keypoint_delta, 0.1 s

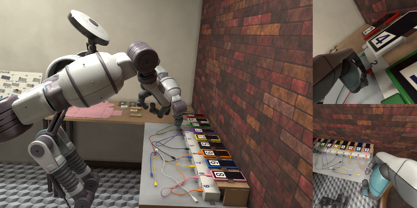R -9 288 876, -36 80 48, 90 43 -3, 9, tips 24 37 133, 26 79 135, 8 54 93. L 202 684 1679, -2 100 5, 1 5 -100, 0, tips 24 -49 134, 28 -66 136, 9 -55 79. Base. Camera 707, 2 28 96, 100 -6 0

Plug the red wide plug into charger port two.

R502501500499499500499499500t500499500i500500500m500500500 L512499500501501500501501500t504476484i505522484m500500500
